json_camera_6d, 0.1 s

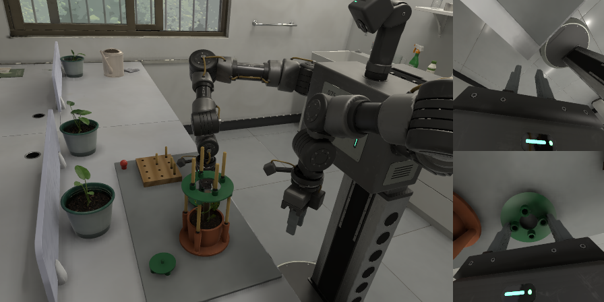R -82 157 1194, -8 87 49, -28 -49 82, 73. L 164 176 784, -8 87 49, 60 -35 72, 30. Base. Camera 773, 8 -87 -49
{"right": {"position": [-0.082, 0.157, 1.194], "rotation": [-0.957, 0.072, -0.281, -0.279, -0.495, 0.823], "gripper": 0.073}, "left": {"position": [0.164, 0.176, 0.784], "rotation": [-0.796, -0.355, 0.490, 0.600, -0.354, 0.718], "gripper": 0.030}, "base": [0.000, 0.000, 0.000]}

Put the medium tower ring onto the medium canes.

{"right": {"position": [-0.081, 0.149, 1.189], "rotation": [-0.957, 0.071, -0.281, -0.279, -0.494, 0.823], "gripper": 0.067}, "left": {"position": [0.164, 0.176, 0.784], "rotation": [-0.796, -0.355, 0.490, 0.600, -0.354, 0.718], "gripper": 0.030}, "base": [0.000, 0.000, 0.000]}
